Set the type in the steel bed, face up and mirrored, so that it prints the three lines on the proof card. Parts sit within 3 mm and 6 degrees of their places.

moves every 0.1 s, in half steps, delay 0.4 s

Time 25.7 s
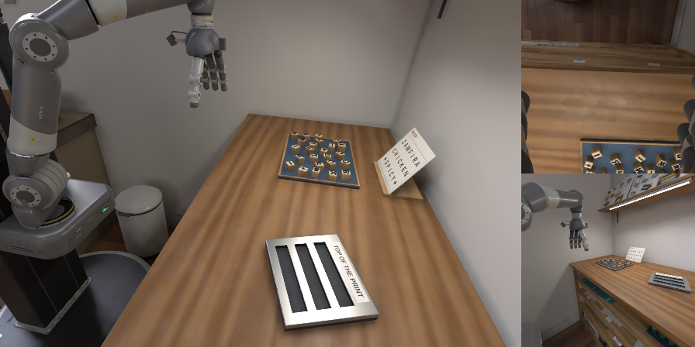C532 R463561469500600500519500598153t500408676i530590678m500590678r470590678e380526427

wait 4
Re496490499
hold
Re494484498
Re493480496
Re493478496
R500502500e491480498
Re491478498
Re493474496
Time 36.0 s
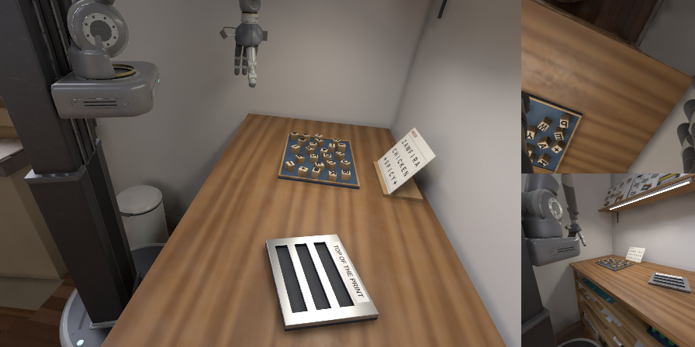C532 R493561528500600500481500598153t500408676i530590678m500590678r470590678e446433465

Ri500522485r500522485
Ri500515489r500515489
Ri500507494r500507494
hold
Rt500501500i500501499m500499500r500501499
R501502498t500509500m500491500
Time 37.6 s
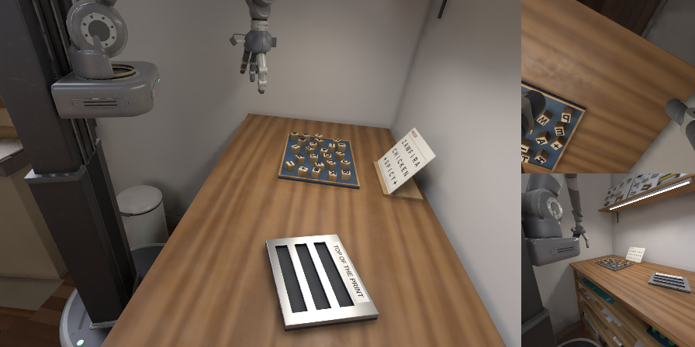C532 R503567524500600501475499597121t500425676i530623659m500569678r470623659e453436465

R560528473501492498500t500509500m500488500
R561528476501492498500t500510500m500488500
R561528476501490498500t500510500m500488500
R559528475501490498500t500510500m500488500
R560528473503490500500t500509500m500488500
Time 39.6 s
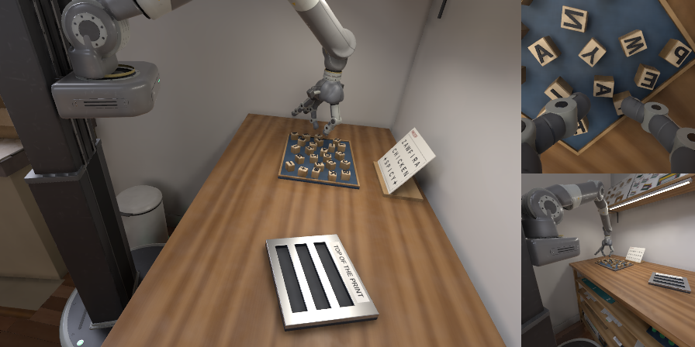C532 R563598499496600504445494583029t500470676i530621660m500523677r470621660e493476456

hold
hold
R500504500
R501512498501502498500
R501516498501504498500
R501516498500504500500
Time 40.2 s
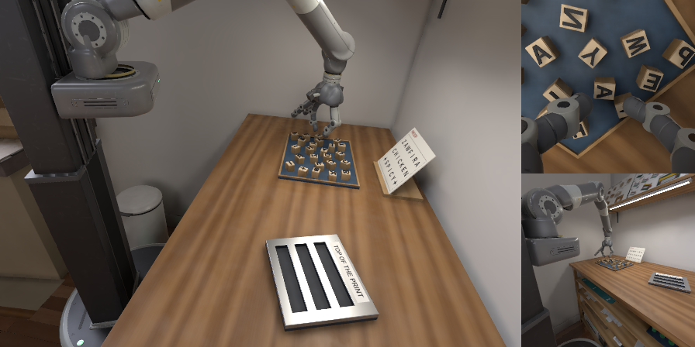C532 R563600499497600504445495583030t500472675i530625657m500525678r470625657e493476456

R501516498
R501516498500502500500
R500518500
R500520500
R500518500
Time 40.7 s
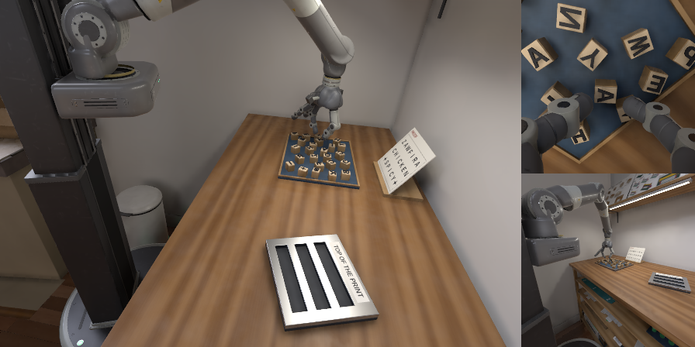C532 R563603499497600505447495584030t500472675i530625657m500525678r470625657e494478456

R498512499m500499500
Rt500504500m500495500
hold
R500500500m500495500
Rt500501501m500499500
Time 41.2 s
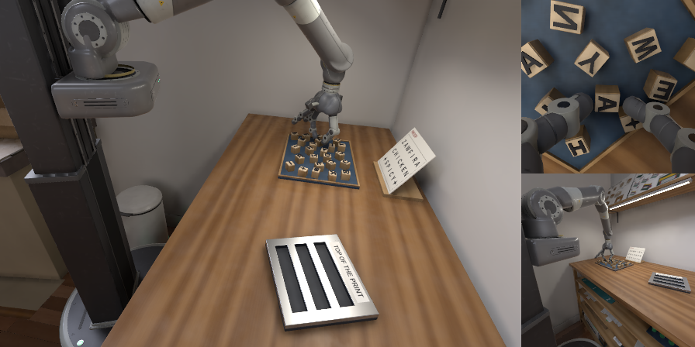C532 R564608499497600505448495585030t500472675i530625657m500525678r470625657e495481457

Rt500502499i500497502m500495498r500497502
Ri500494505r500494505
R500494500t500503499i500493506m500494498r500493506
R500486500i500493505m500495499r500493505
R500470500i500492506r500492506
R500452500i500493505r500493505
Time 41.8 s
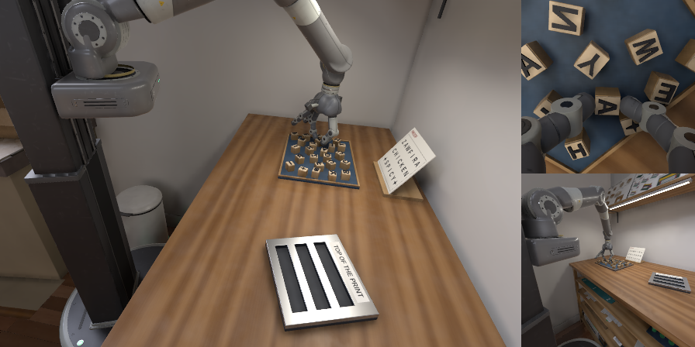C532 R563609499497600505448495585024t500475676i530624657m500522678r470624657e496481457

R498446490500504500500
R495454475500510500500
R491472447502522501500
R487488417502534501500
R481498394502544501500
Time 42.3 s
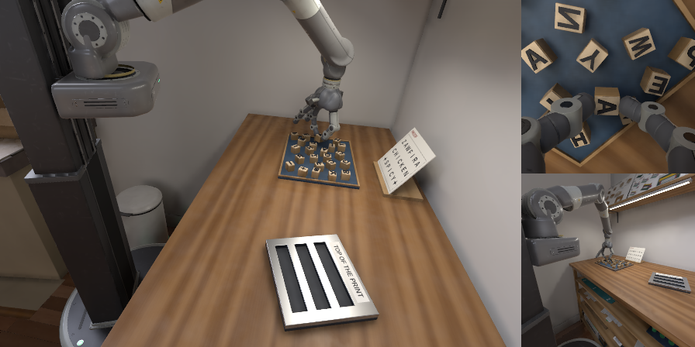C532 R564602499497600505447495585023t500475676i530613666m500521678r470613666e494477456

R479500381502550501500
R478500375502552501500
R478500373502552501500
R477500374502552501500
R477498374502552501500
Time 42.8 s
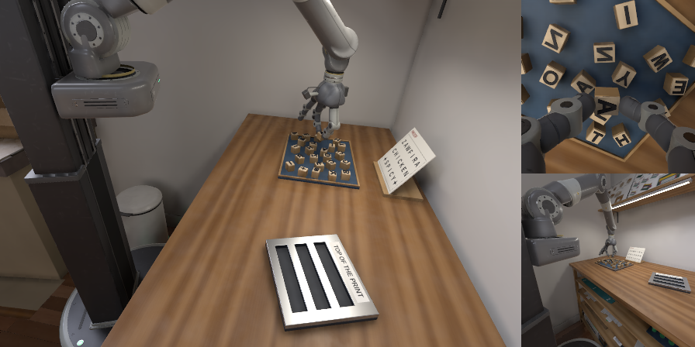C532 R560596481499600506471494596023t500475676i530611667m500521678r470611667e489466446

R477500377502552501500
R478500375502552501500
R478500375500552500500
R476500376501552498500
R478500375501552498500
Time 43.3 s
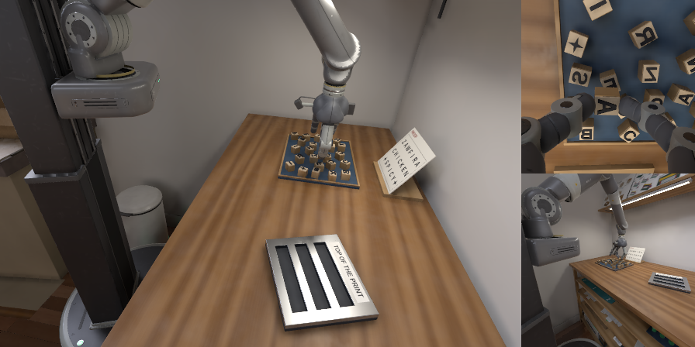C532 R554595446502600508522492597023t500475676i530611667m500521678r470611667e483458431

R478500375500552500500
R478500375498552499500e488500465
R477500377500552497500e488502465
R479498378501552498500e490506462
R477500380501550498500e493510462
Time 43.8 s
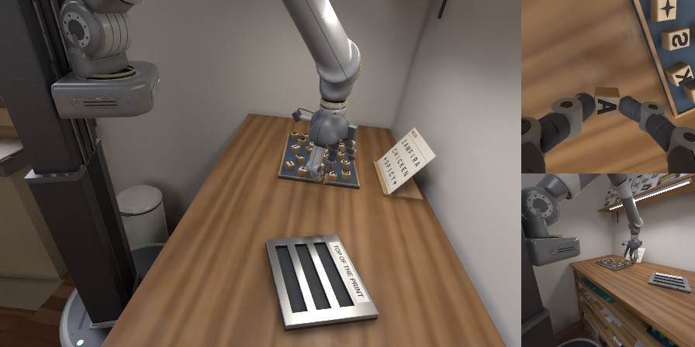C532 R548596411506599508567490574023t500475676i530611667m500521678r470611667e477455417

R481506396500542497500
R486512422498534499500
R492516451498522499500
R497522479
R497518495499502502500
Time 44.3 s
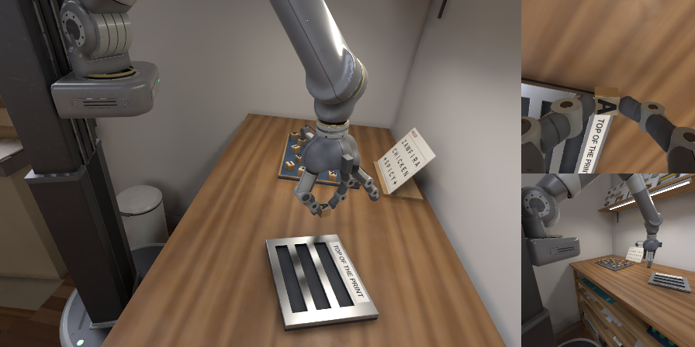C532 R542596376511599504594488532023t500475676i530611667m500521678r470611667e474456406

R500510500
hold
hold
hold
R502508501
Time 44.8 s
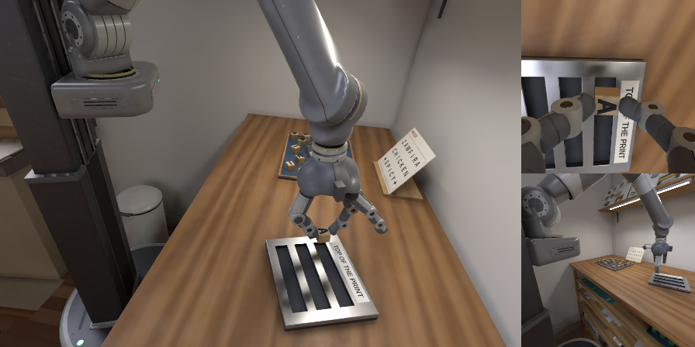C532 R540600364512599502598488514023t500475676i530611667m500521678r470611667e475460402

R504518501500502497500
R503522500
R500518500500500500500
R499512502
R499508502
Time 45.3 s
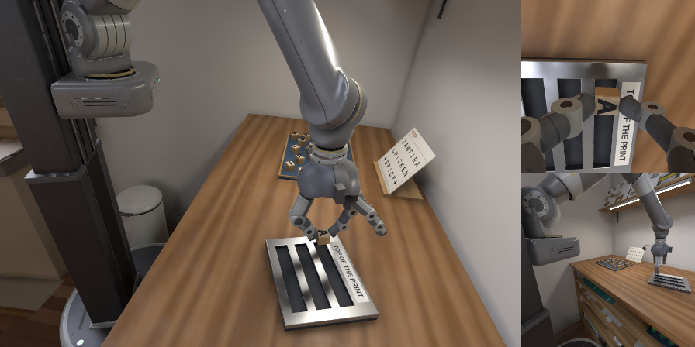C532 R540602364512599502598488514023t500475676i530611667m500521678r470611667e476461402

R499506502
R497506503
R500506503500500506500
R503506503499500510500
R503504503498500509500
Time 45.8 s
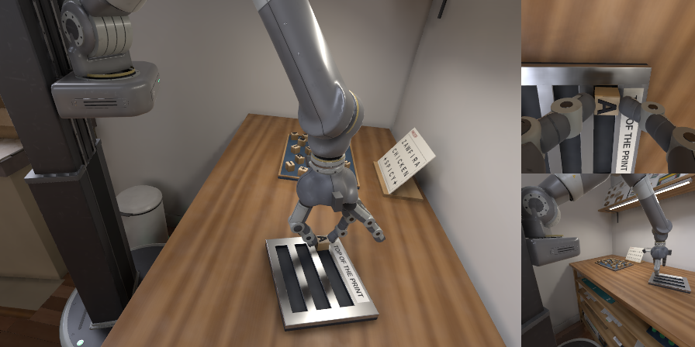C532 R540606364512599501598488514023t500475676i530611667m500521678r470611667e477463400

R502502501
hold
hold
Rm500497499
Rt500501500m500499500
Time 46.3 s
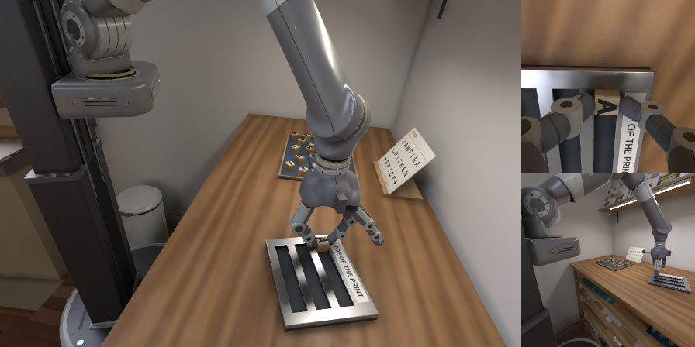C532 R541608365507600501599493514023t500475676i530611667m500521678r470611667e480466403

Rt500499500m500501500
Rt500498500m500502500
Rt500498500
hold
R498498499i500503498m500502500r500503498
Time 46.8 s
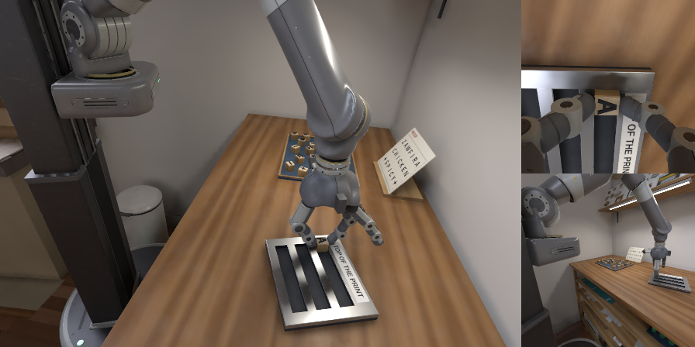C532 R540608365507600501599493514024t500475676i530611667m500521678r470611667e481466403

R498492499t500501500i500508494r500508494
R500484500t500501500i500510492r500510492
R500468500i500509493r500509493
R500456503t500499500i500507495m500501500r500507495
R500458516500492500500
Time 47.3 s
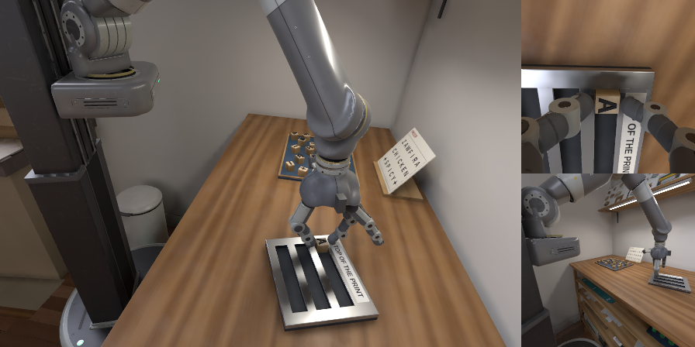C532 R540607365507600501599493514028t500473676i530612666m500523678r470612666e480466403

R499470531500482500500
R501484559500468500500r500501499
R502494586502454501500
R502498605500444503500i500500499
R501500612499440502500
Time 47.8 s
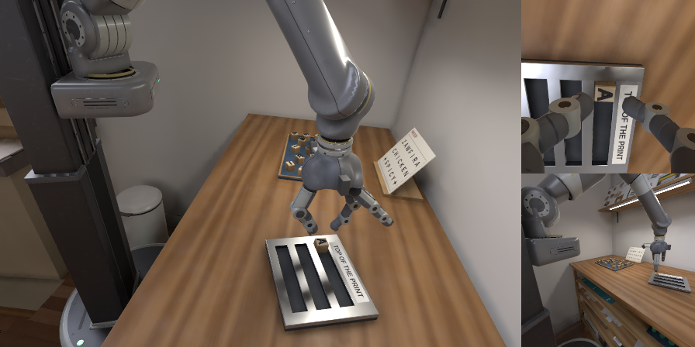C532 R540598367507600501598493518029t500473676i530624657m500525678r470624657e477460405

R500502616500438500500i500501499
R500500616500438500500
R500500616500438500500
R501500615499438502500
R501498615500438503500
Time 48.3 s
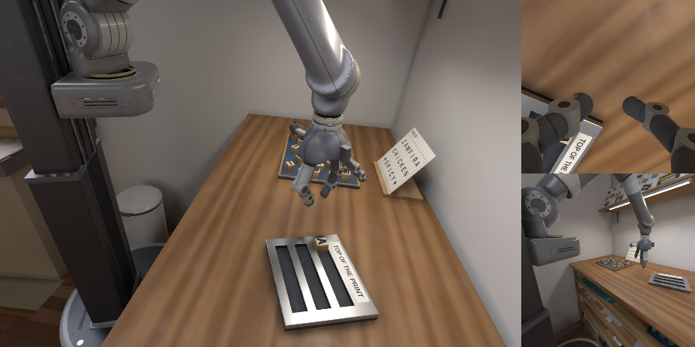C532 R541597394505600504577494563030t500472676i530624657m500525678r470625657e475454412

R500500616502440501500
R500500616500440500500
R501500615500438500500
R501500615500438500500
R502502608500442500500
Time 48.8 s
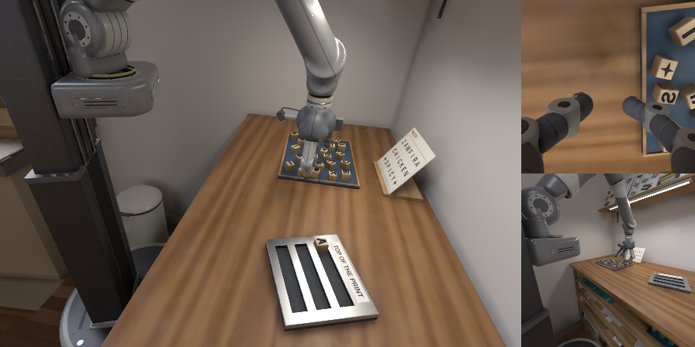C532 R540597426502600505527495596030t500472676i530625657m500525678r470625657e476452422

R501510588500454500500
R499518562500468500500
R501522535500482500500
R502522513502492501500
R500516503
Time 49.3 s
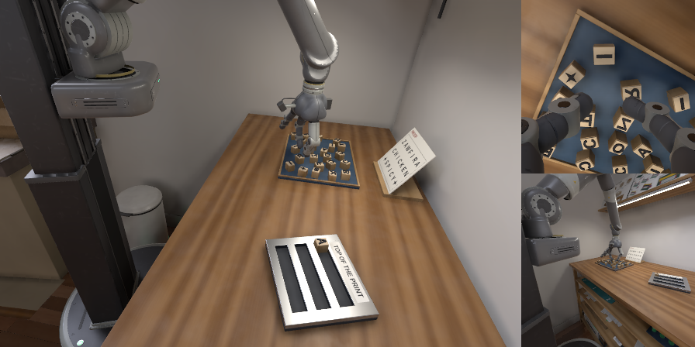C532 R541597457499600505470495595030t500472676i530625657m500525678r470625657e479453432

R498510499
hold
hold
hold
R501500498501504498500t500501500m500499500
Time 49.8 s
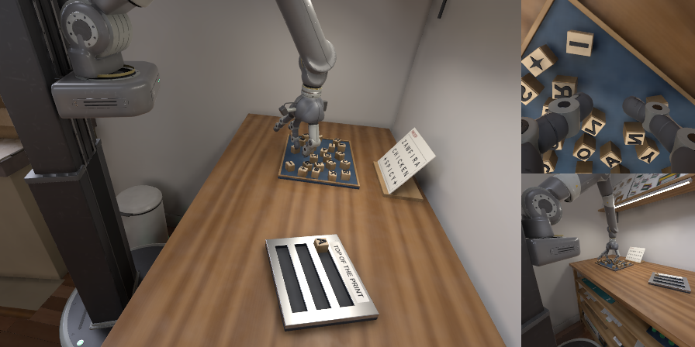C532 R541602464497600505458495591030t500472676i530625657m500525678r470625657e483458436

R501500498501510498500
R502498494500526500500
R504498490500542500500t500501500e496494520
R505500485500554500500e494492522
R506500484500564500500e494494519
R507500482500568500500e494494519
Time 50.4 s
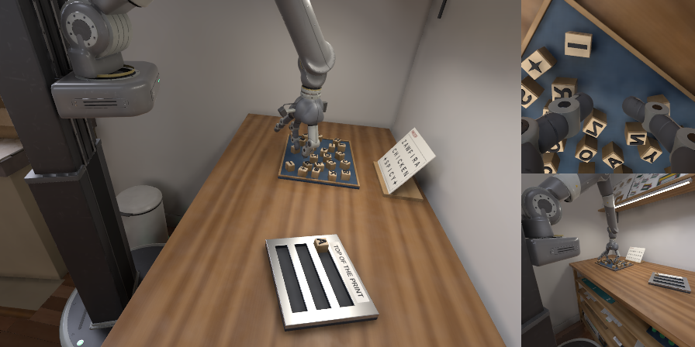C532 R541603464498600505462494592029t500473676i530625657m500525678r470625657e483458435

R507500482500568500500e496494520
R506498484500568500500e496496520
R506500484500568500500e494496522
R507500482500568500500e496498523
R506500484500566500500e497498524
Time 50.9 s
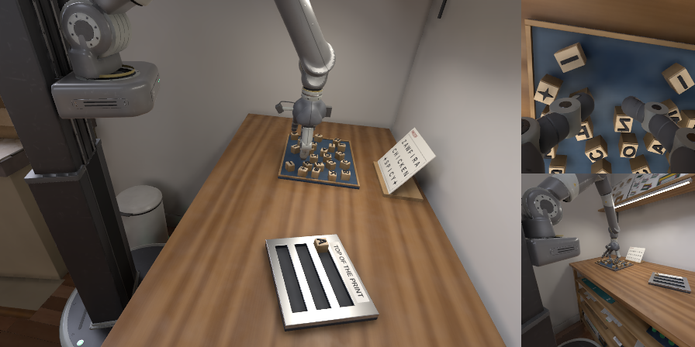C532 R542603460501600506515494599028t500474676i530625657m500524678r470625657e482456441

R505500485500558500500e497498524
R504500490500546500500e499500520
R502500494497528500500e498502511
R501500496497514500500
R501500498500506500500
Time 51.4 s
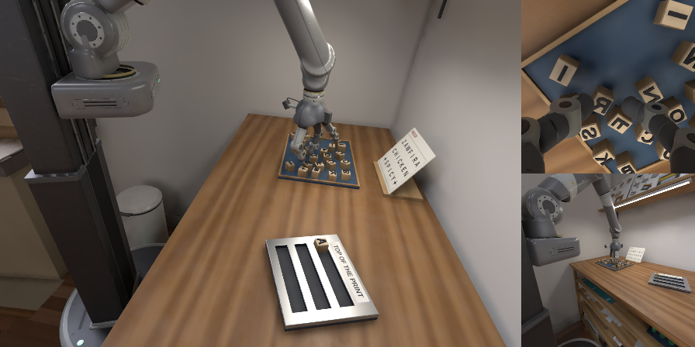C532 R544603455504600504573494568028t500474676i530625657m500524678r470625657e481455447

hold
hold
R498510499500498500500
R498522499
R500524500
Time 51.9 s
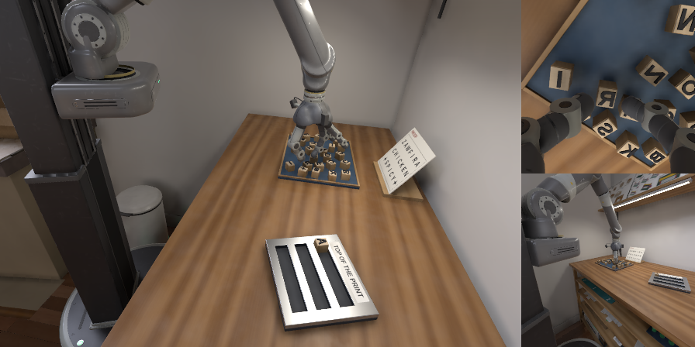C532 R545603453505600502588495547028t500474676i530625657m500524678r470625657e481456449

R502520501
R499514502
R499510502t500504500m500495500
R500504500t500505500m500494500
Rt500505500
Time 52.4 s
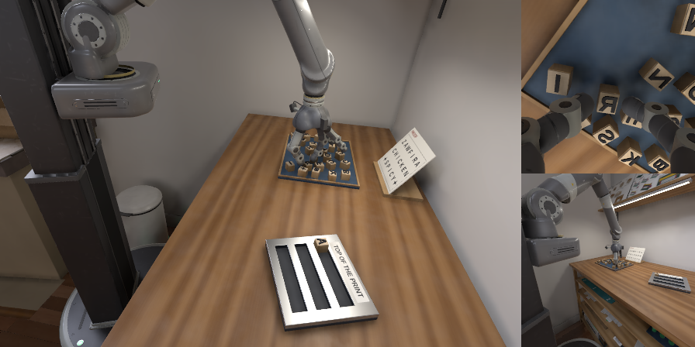C532 R545606453505600502588495548028t500474676i530625657m500524678r470625657e483458449

Rt500502500i500499501m500496499r500499501
R500498500t500502499i500494505m500495498r500494505
R500492500t500504499i500493506m500493498r500493506
R500480500i500493506m500494498r500493506
R500462500i500492506r500493506
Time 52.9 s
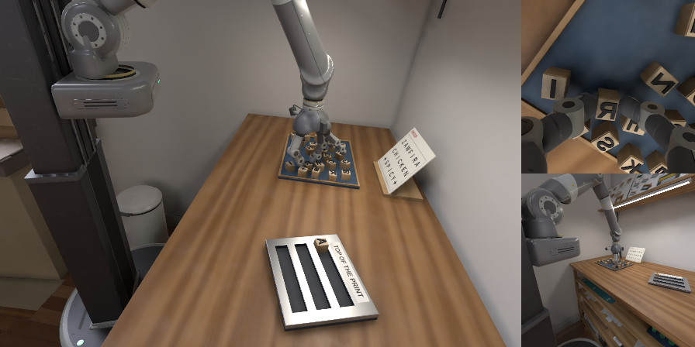C532 R545609453505600502588495548020t500477676i530625657m500520679r470625657e484459449

R499448502r500494504
R497450503500506500500r500497502
R498466506500512500500i500497502r500500499
R496494510500520500500i500497502r500497501
R498516514500526500500
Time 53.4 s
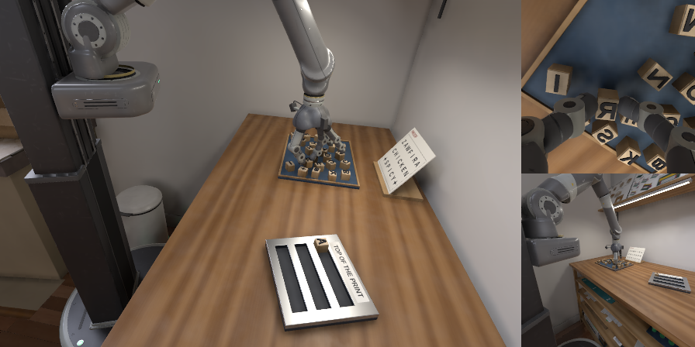C532 R545604453505600502588495548019t500478676i530617663m500519678r470617663e481456449

R497530516499526502500
R497532513500522500500
R496524507500514500500
R499514502
R500516500
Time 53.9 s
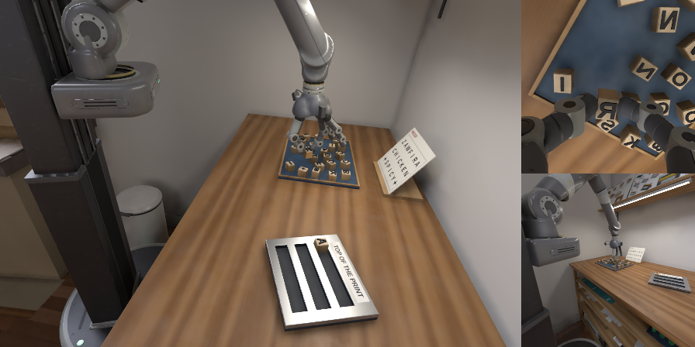C532 R544598456506600502594494535019t500478676i530611667m500519678r470611667e478453452

R500522500
R501520498
R500514500
R500510500
R500506500
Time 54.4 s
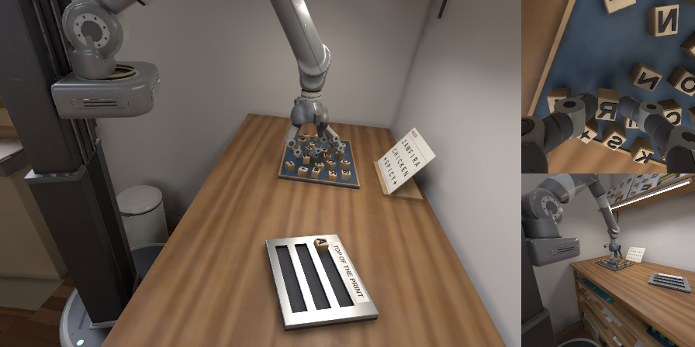C532 R544605458505600501597495524019t500478676i530611668m500519678r470610667e481457456

hold
hold
Rt500503499m500496499
Rt500501500m500499500
Rt500499500m500501500
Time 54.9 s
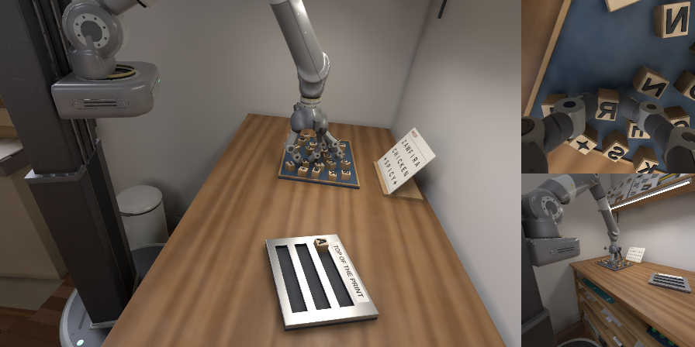C532 R544609457505600501597495524019t500478676i530611668m500519678r470610667e483459456

Rt500498500m500502500
Rt500497500m500502500
hold
Rt500499500i500502498m500502500r500503498
Ri500508494r500508495
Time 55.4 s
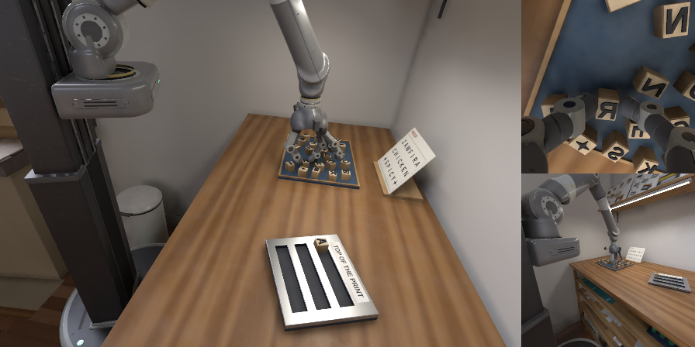C532 R544609457505600501597495524021t500477676i530611668m500521679r470610667e483459456

Ri500511492r500509494
R500496500r500508494
R500490500i500507495m500500499r500507494
R500482500r500506496
R498476499t500497500i500503498m500502500r500504497
R498478499500492500500
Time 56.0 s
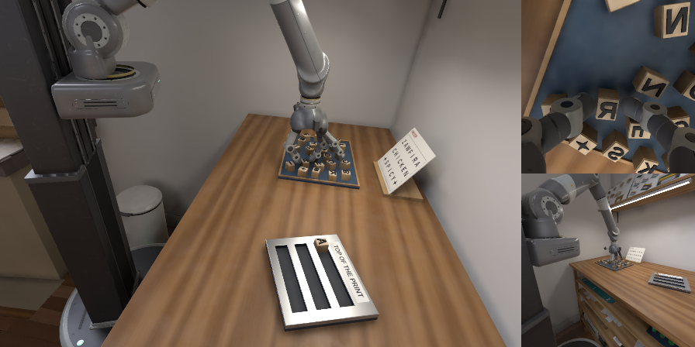C532 R544609457505600501597495524025t500475676i530617663m500523679r470617663e483459456

R500482500500482500500
R500490500500466500500i500501499
R501498498500450500500i500502498m500501500
R501500496500442500500e506500471
R500500497502436501500
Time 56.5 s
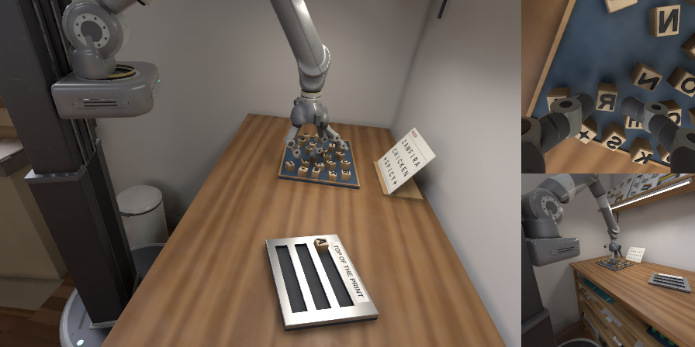C532 R544604457506600501596494526028t500473676i530624658m500524678r470624657e480456455

R500500497500434500500i500503497
R500500497500434500500
R501500498500434500500
R501500498500434500500
R501500498500434500500
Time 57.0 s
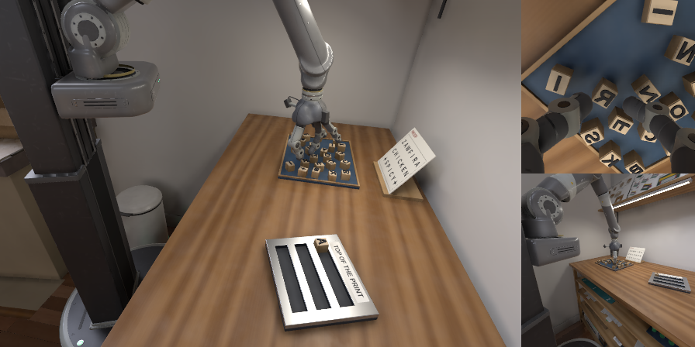C532 R544603457504600504573494568030t500472676i530623659m500525678r470624657e481455448

R501500498500438500500
R501500498500450500500
R500500500500464500500
R500500500500480500500
hold
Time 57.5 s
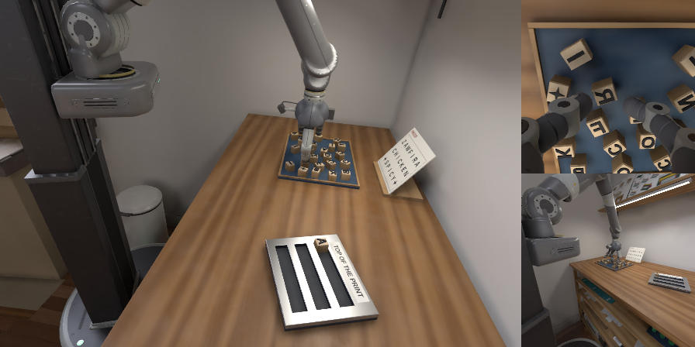C532 R544603457502600505516495599031t500472676i530622659m500525678r470624657e483457438

hold
R500500500500500500500
hold
hold
R498510499
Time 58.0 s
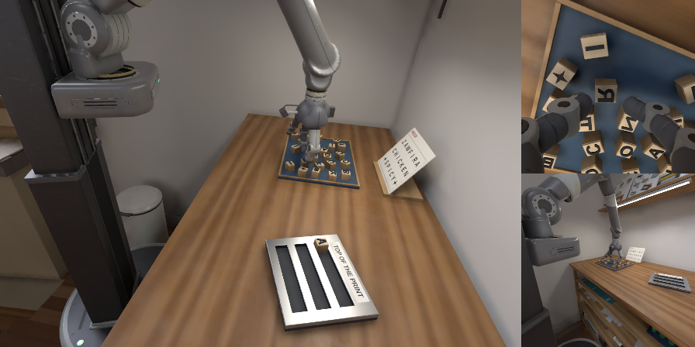C532 R544603457500600505486495599031t500472676i530622659m500525678r470624657e483458434

R500522497
R501524498
R500520500500498500500
R497516500
R500510500t500505500i500502498m500495500
Rt500506500m500494500
